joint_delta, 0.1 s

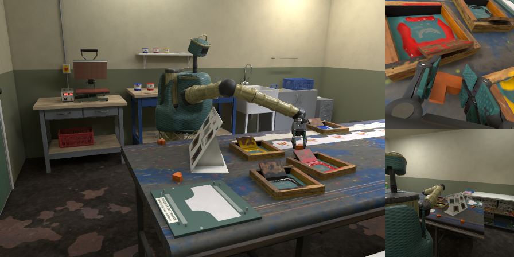R joints 113 47 46 77 64 89 116, 873 -643 74, 4 -78 -62, -100 -6 1, 43. Torso joints 508. Base. Camera 716 -2390 597, -26 93 -26, 96 28 1

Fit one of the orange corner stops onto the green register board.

R531501503498507517465490 B500500500
